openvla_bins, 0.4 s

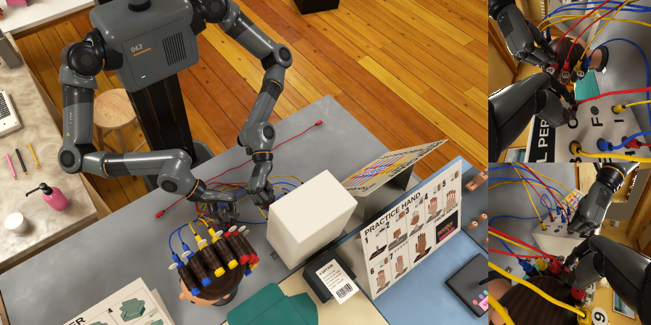R -41 182 1035, 31 93 18, 89 -35 30, 1, tips 18 33 123, 24 57 125, 6 45 63, -14 43 56. L 80 132 1119, 51 82 27, 59 -56 58, 0, tips 14 -36 123, 24 -57 124, 6 -45 63, -14 -42 57. Camera 1196, -1 -54 -84

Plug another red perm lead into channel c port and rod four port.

131 133 126 128 128 128 0 128 136 124 128 121 124 128 128 128 128 128 128 132 132 126 128 128 128 0 128 128 128 128 128 128 128 128 128 128 128 128
